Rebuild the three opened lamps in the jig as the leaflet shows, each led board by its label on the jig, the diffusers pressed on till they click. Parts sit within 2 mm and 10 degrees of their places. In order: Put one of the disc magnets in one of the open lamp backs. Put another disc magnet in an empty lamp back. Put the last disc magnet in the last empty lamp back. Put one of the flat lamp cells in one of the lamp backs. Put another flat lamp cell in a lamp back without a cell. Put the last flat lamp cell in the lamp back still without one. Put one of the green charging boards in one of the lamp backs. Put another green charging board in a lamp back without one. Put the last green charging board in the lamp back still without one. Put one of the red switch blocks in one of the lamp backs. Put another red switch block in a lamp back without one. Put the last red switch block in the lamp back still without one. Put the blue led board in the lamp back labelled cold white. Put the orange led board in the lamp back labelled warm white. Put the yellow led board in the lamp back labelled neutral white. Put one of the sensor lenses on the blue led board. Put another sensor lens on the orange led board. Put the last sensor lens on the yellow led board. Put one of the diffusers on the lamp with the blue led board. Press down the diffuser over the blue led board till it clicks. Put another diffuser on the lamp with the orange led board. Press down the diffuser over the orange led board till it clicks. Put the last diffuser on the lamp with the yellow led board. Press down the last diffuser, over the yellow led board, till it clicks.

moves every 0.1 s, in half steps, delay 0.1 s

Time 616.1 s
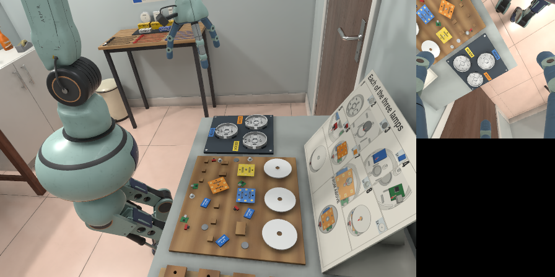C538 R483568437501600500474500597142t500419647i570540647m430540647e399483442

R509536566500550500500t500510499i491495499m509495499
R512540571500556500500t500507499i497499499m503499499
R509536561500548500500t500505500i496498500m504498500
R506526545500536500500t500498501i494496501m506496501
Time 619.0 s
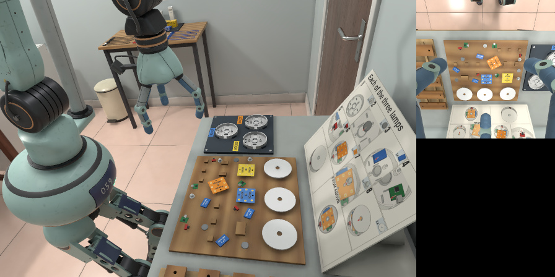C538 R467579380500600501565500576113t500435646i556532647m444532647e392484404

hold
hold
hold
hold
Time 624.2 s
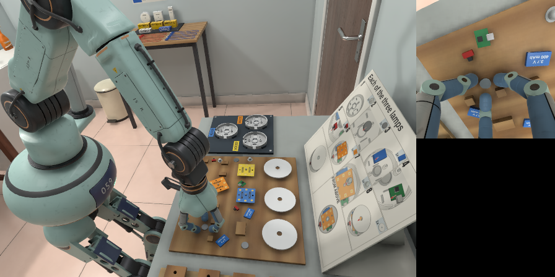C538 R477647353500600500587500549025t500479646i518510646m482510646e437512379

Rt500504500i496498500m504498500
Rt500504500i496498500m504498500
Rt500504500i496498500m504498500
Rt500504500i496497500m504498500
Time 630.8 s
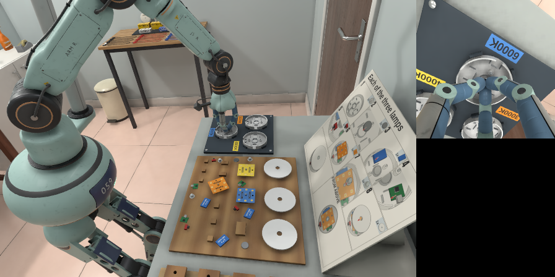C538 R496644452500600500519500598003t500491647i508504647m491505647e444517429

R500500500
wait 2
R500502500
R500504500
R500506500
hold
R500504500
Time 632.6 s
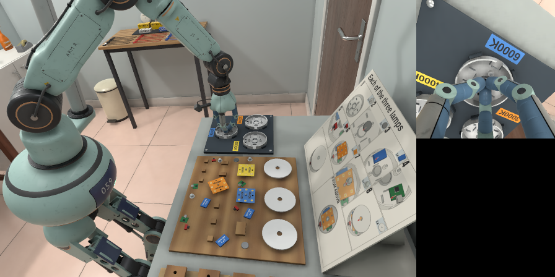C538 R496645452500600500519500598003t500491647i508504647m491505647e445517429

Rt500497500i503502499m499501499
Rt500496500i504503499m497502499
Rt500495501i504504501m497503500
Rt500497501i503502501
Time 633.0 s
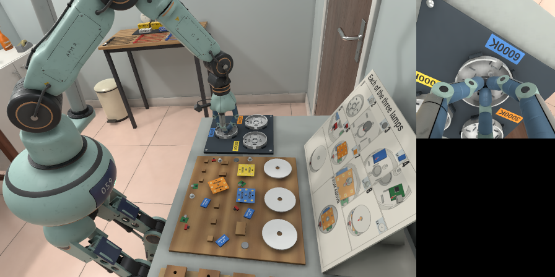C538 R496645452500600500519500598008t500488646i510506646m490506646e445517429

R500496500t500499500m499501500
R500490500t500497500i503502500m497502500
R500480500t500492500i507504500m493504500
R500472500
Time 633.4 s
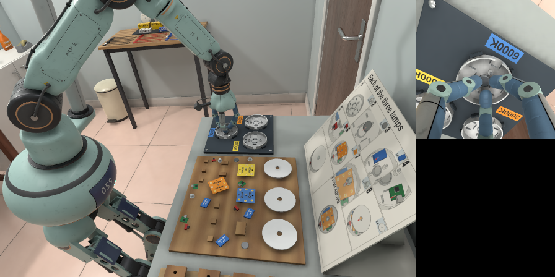C538 R496644452500600500519500598015t500484647i513508647m487508646e444517429

R500462500
R500456500
R498468499
R500488500
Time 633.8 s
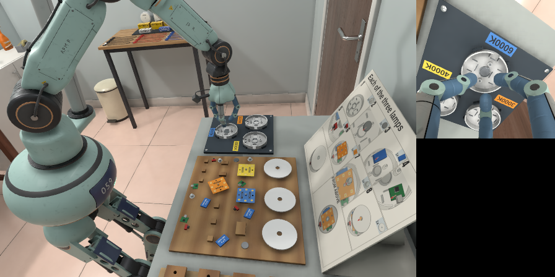C538 R496636452500600500519500598028t500478647i519511647m481511646e441512427

hold
R500500500
R500498500500502500500t500501500i499500500
R501482492m501499500
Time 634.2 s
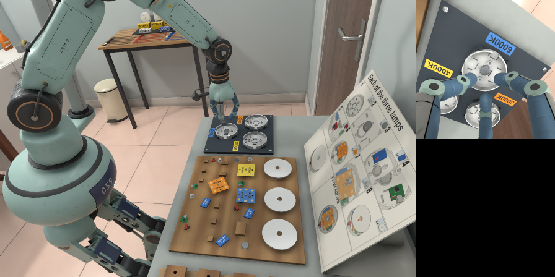C538 R496635452500600500519500598028t500478647i519511647m481511646e440512427

R504462478500504500500
R510466440500508500500
R516488401500512500500
R522506382500514500500
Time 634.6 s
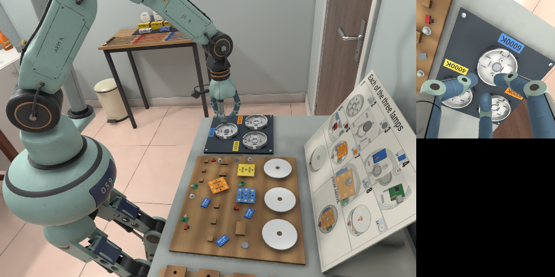C538 R498629443500600500524500597026t500479647i518511647m482510646e438508423

R522514376499514502500
R519526389497514501500
R515540409498512499500
R509548443
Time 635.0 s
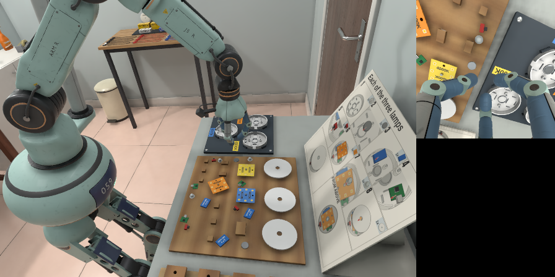C538 R502633417499600500534500594026t500479647i518511647m482510646e440510412

R502550477498502499500
R500534496
R499512502
hold
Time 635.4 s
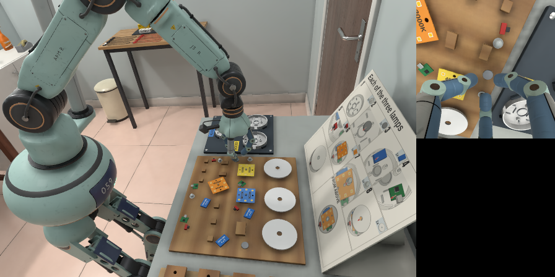C538 R503642412500600500536500593026t500479647i518511647m482510646e445515409

hold
hold
R497502503
R494502504502500501500
R495504502
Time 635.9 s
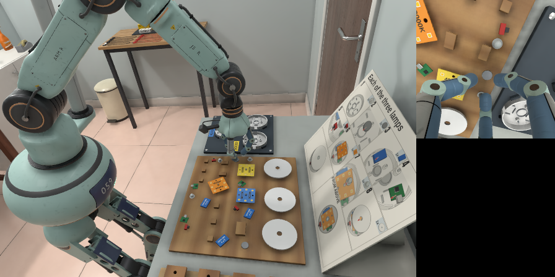C538 R502642413500600499536501593026t500479647i518511647m482510646e445515409

R497508501
R500512500
R502512501
R502510501
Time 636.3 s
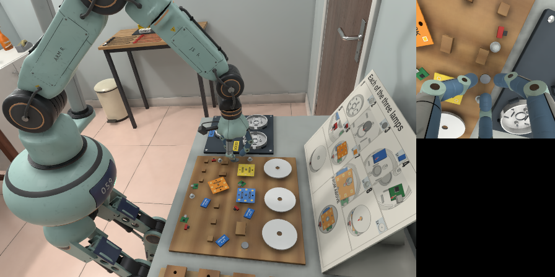C538 R502644413500600500536500593026t500479647i518511647m482510646e446515409

R500510500
R500510500
R500508500
R500506500
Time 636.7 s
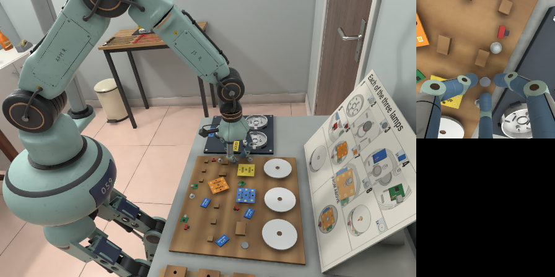C538 R502646413500600500536500593026t500479647i518511647m482510646e447517409

R500506500
R500506500
R500506500
R500500500
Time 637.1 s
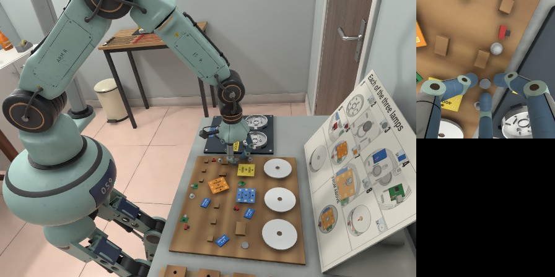C538 R502647413500600500536500593026t500479647i518511647m482510646e448518409

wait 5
Rt500506500i496497500m504498500
hold
Rt500506500i496497500m504498500
Rt500506500i495497500m504497500
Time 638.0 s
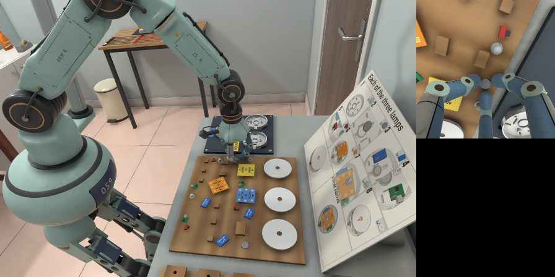C538 R502647413500600500536500593018t500484647i515509647m485509647e448517409

Rt500506500i495497500m504497500
Rt500506499i495497500m504497500
Rt500507499i495497500m505498500
Rt500501500i499499500m505498500
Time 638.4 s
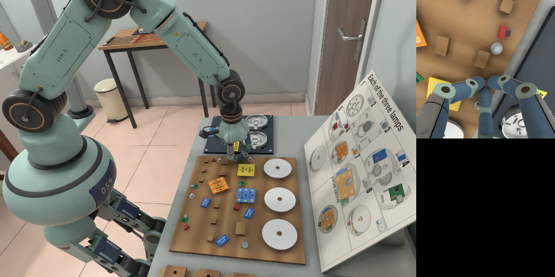C538 R502647413500600500536500593007t500490647i510506647m489506647e448517409

Rm505497500
Rt500498500m506497499
R498504499t500502499i496498498m503498498
R498504499500500500500t500506497i492496496m507496495
Rt500508496i489494494m509495494
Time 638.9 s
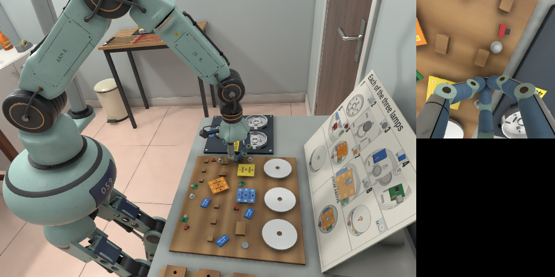C538 R502647413500600500536500593003t500491647i510505647m492504648e448517409

R498504499t500507497
hold
hold
R498500499t500510495i486492492m513493492
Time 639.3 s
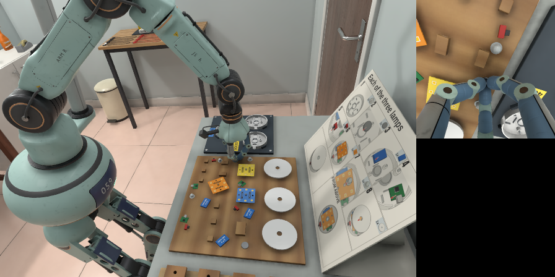C538 R502647413500600500536500593003t500492647i509505647m491504647e447517409

R498498499t500511494i485492491m515492491
R500494500t500510495i486493492m513493492
R500492500t500508496i488494494m511494494
R500492500i488494493
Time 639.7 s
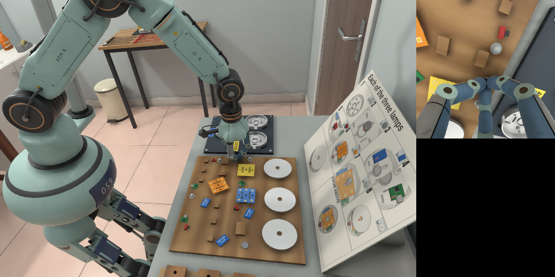C538 R502646413500600500536500593003t500492647i509505647m492504647e447517409

R500492500
Rm511494493
hold
hold
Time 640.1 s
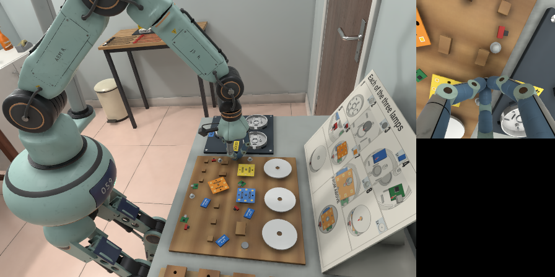C538 R502645413500600500536500593003t500492647i509505647m492504647e446516409

R501470503
R506442511500498500500
R523444545500494500500
R543462583500490500500
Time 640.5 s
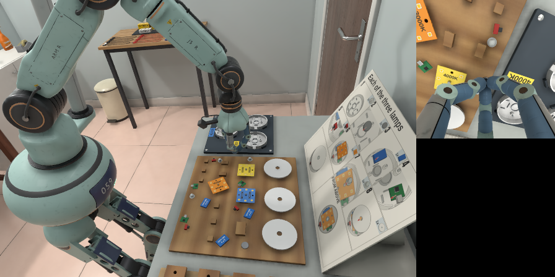C538 R503637415500600500535500594003t500492647i509505647m491504647e443513410

R554482606500488500500
R557492614500488500500
R557496614500490500500t500509495i487493492m512494492
R557500614500490500500t500510494i486492491m514493491
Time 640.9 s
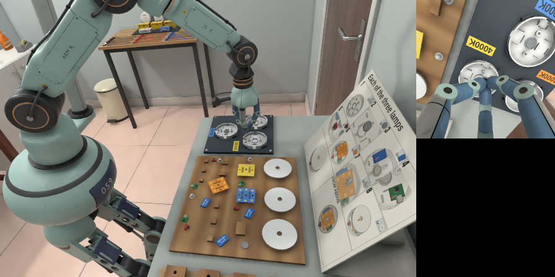C538 R515633438500600500526500596003t500492647i509505647m492504647e447517420

R550516600500490500500t500511494i484491490m515492490
R540530581501492498500
R523542547
R508546514
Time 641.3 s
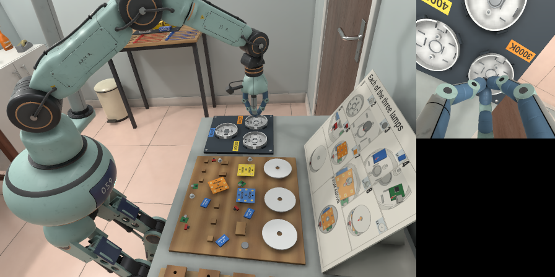C538 R525637459500600499520501598003t500492646i509505647m492505647e453531432

R500530500t500510495i486492491m513493492
Rt500508496i488493493m511494494
hold
hold
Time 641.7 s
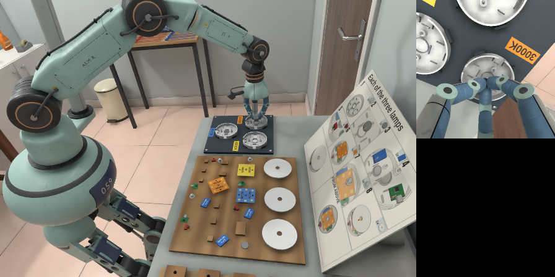C538 R525642459500600500520500598003t500492646i509505647m492504647e455535433

R501502498
R501504503
R500508504
R500510504
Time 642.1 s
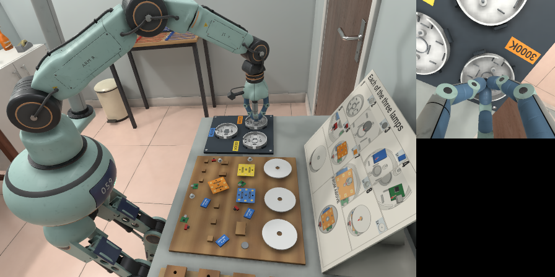C538 R525643460500600500520500598003t500492646i509505647m492504647e455536433

R499508502
R500506500
R501506498
hold
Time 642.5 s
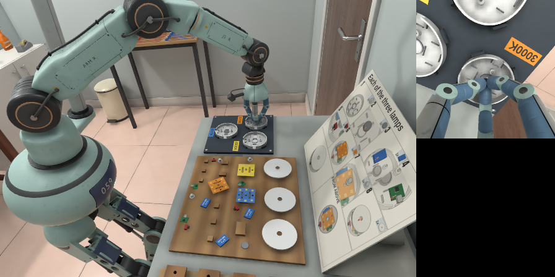C538 R525644460500600500520500598003t500492646i509505647m492504647e456537434

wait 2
R499502502
R499504502
R499506502
R500506500
